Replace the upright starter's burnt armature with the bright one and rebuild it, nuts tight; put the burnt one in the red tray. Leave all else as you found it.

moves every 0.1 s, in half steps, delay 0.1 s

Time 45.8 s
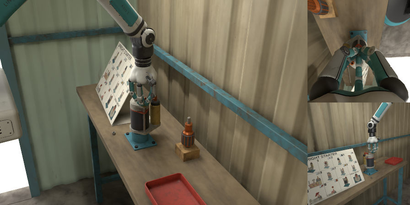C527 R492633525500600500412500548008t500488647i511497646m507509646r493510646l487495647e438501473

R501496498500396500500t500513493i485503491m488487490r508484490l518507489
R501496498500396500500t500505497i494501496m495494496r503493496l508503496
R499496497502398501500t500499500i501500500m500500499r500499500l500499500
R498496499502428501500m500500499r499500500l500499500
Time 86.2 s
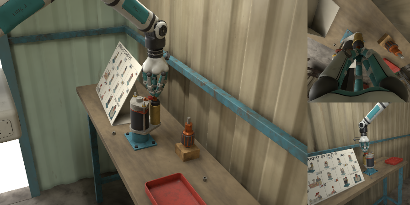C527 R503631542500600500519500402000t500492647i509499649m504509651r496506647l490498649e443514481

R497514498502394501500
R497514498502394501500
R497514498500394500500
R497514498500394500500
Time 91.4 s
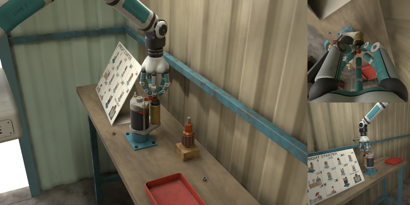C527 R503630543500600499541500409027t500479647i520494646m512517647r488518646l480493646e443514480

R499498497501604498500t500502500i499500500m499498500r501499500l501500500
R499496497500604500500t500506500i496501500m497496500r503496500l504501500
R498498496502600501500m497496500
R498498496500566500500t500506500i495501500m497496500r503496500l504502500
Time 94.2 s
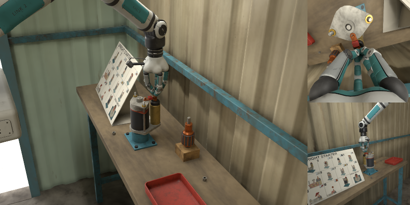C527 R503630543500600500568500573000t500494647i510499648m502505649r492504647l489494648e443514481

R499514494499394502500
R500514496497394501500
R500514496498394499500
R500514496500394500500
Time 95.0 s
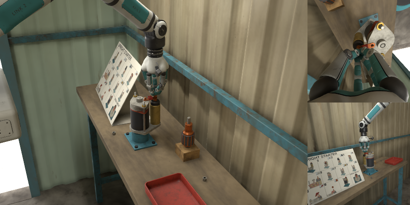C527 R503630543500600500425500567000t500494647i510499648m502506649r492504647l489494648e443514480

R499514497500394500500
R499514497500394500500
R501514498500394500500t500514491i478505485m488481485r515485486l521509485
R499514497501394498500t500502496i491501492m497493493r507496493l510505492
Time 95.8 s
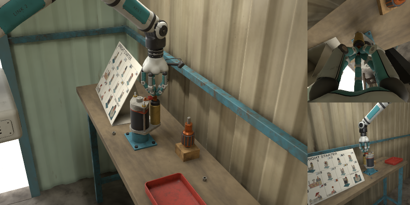C527 R503631543499600500414499448016t500483646i516495646m508512646r490512646l484494646e443514481

R499494494501592498500m503504500
R498496496500602500500m500501501
R498498496500604500500
R499500497500606500500
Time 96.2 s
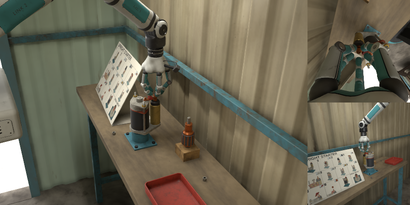C527 R503630543500600500401500514028t500478647i521493647m513518646r487517647l480493646e443513480

R499498497500606500500
R498498496500604500500
R498498496500604500500
R499498497500604500500
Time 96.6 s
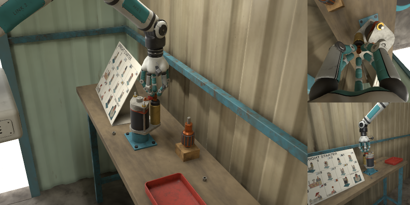C527 R503630543500600500441500580028t500478647i521493647m513518646r487517647l480493646e442513480

R499498497500604500500
R499498497500604500500
R499498497500604500500
R499498497500604500500
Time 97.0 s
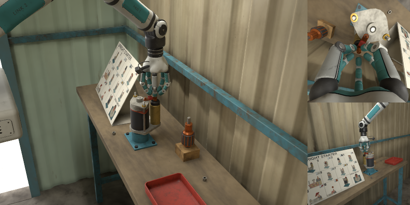C527 R503630543500600500516500599028t500478647i521493647m513518646r487517647l480493646e442513480

R499498497500604500500
R499498497500606500500
R499498497501606498500
R498498496501604498500
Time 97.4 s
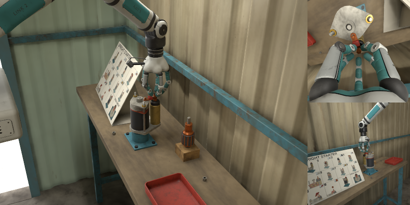C527 R503630543500600499582500558028t500478647i521493647m513518646r487517647l480493646e443514480

R498496496502604501500
R499496497502604501500
R499498497500604500500
R499500497500604500500
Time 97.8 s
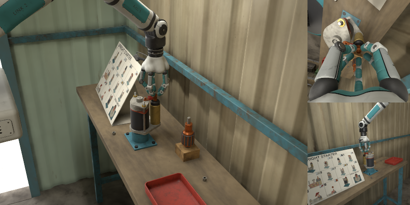C527 R503630543500600500598500482028t500478647i521493647m513518646r487517647l480493646e442513480

R499498497500604500500
R499496497500604500500
R499498497501604498500
R498498496501604498500
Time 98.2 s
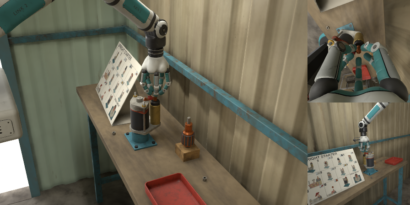C527 R503630543500600500557500418028t500478647i521493647m513518646r487517647l480493646e443514480

R498498496500604500500
R499498497500606500500t500502500i497501500m499499500r502498500l501501500
R499498497500606500500t500505500i495502500m497496500r504495500l504502500
R499496497500596500500i494502500
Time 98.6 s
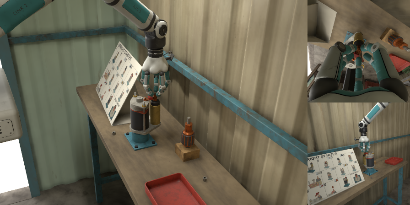C527 R503630543500600500480500402026t500479647i520494647m513517646r488517647l480493646e443513480

R499496497500560500500t500505500i494502499m497496500r504495499l505501500
Rt500505500i494502499m497496500r504495499l505501500
Rt500505500i494502500m497496500r503495500l505501500
Rt500505500m497496500r503496500l505502500
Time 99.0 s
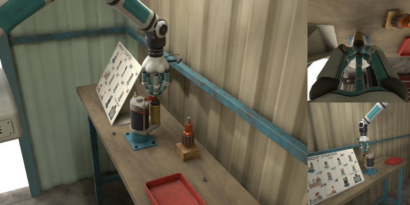C527 R503630543500600500446500416013t500486647i513496647m509513647r492511647l485495647e443513480

Rt500505500i495502500m497495500r503496500l505502500
Rt500506500i493502501m497495500r504494501l505502500
R498500496t500506499i492502501m496494499r505494501l506502499
R498506496t500507499m494492501l508503501
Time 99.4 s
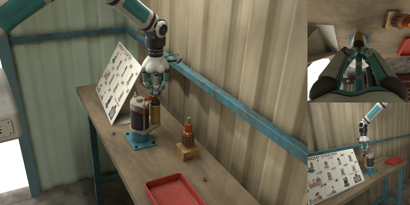C527 R503630543500600500447500415006t500489648i510497650m508510649r494508649l488496648e443514480

R499514497500494500500t500507496i490503495m493491497r506492496l510504497
R499518497500456500500t500514493i480506490m489484488r512484491l517506489
R498518496500416500500t500510494i485504493m492488489r508488494l513504490
R498516496500398500500
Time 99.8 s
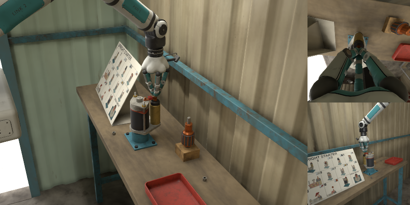C527 R503630543500600500467500406002t500491648i508499651m506510651r497505650l490496650e443514481

R498516496499396502500t500510495i485504493m492487491r507490494
R498516496499394502500t500511494i484504492m491486491r508489493l514505491
R498516496500394500500t500512494i482504491m491485490r509488492l516506491
R498516496500394500500t500513493i481505490m490484489r511486491l517506490
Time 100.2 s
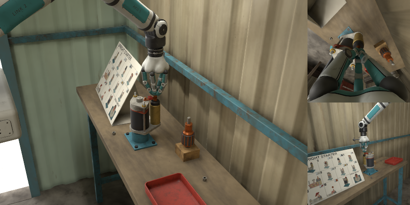C527 R504630543500600500543500410002t500491648i507499650m506511649r496504650l489496649e443514481

R498516496499394502500t500514492i480505489m489483488r511485490l518507489
R496516495499394502500i479505488m489482487r513485489l519506488
R496516495499394502500t500515491i478506487m489481486r513484488l520506487
R496516495499394502500t500516490i476506486m488480485r514483487l521506486
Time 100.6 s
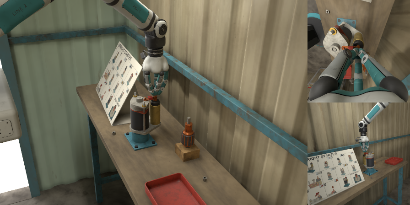C527 R504630543501600500595499468000t500491648i507499650m505510649r496503649l490497648e443514481

R496516495499394502500t500517490i475507485m488479485r515482486l522507485
R497516493499394502500t500517489i473507484m487479484r516481485l523507484
R497516493499394502500t500518489i472507483m486478483r516480484l524508483
R496516495500394500500t500519488i472507482m486476481r516479483l525508482
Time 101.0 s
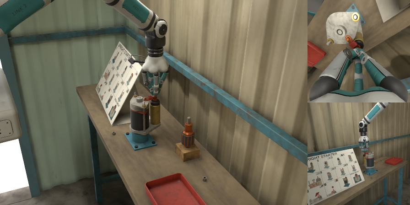C527 R504630543500600500589500545000t500492648i506500650m505511649r497503649l490497649e443514481

R496516495500394500500
R497516493499394502500m486476482
R497516493497394501500
R497516493498394499500
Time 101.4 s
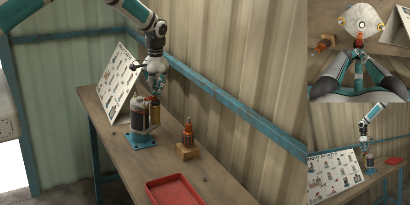C527 R504630543500600501531499595000t500492648i506501650m504511649r498503649l490496649e443514481

R497516493500394500500
R497516493499394502500
R499516494497394501500
R500516493498394499500
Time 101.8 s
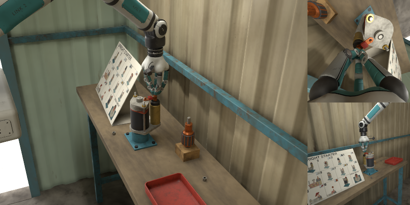C527 R503630543500600501454499589000t500492648i506501650m504511649r498503649l490496649e443514480

R500516493500394500500
R500516493500394500500
R501516494498394499500
R500516496498394499500
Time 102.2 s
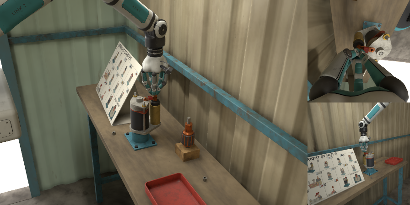C527 R503630543500600501404500529000t500492648i506501650m504512649r497503649l490496649e443514480

R500516496500392500500t500514490i477504486m489479484r513483487l521507485
R499518494500394500500t500501496i494499494m498492492r503497495l507503493
R499512494500422500500t500489499i510493498m506503497r493511498l494498497
R499504494500464500500t500487499i515492496m508506498r491515497l491497498
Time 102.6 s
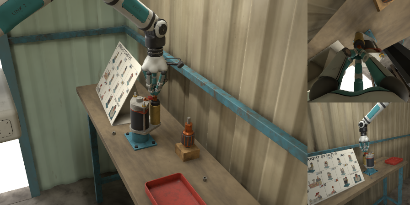C527 R503630543500600500411500454003t500490647i507500650m505512648r496504649l488496648e443514480

R500500496500518500500i515493496m507505500r492513498
R499494497500568500500i513495498r494509500
R498494496500596500500i505498500
R498496496500604500500i500500501
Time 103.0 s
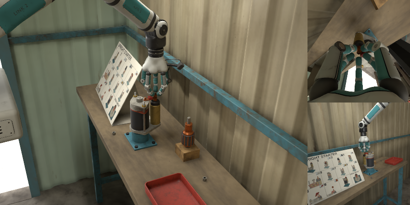C527 R504630543500600500402500478026t500479646i522493645m512517647r488517646l480493646e443514480

R498498496500604500500
R499498497500604500500i498501501
R499498497501606498500
R499498497500606500500
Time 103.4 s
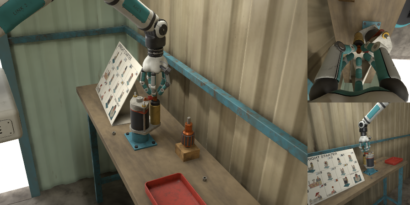C527 R503630543500600500416500555027t500478646i521493646m512517647r487517647l480493646e442513480

R498498496500604500500
R498500496500604500500
R499498497500604500500
R499498497500604500500
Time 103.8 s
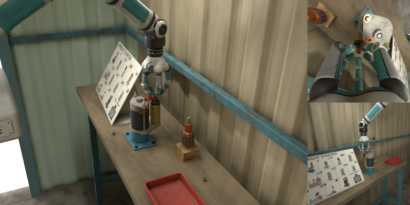C527 R503630543500600500480500598027t500478646i520493647m512517647r487518647l480493646e442513480

R499498497500604500500
R499498497500604500500
R499498497500604500500
R498498496501604498500
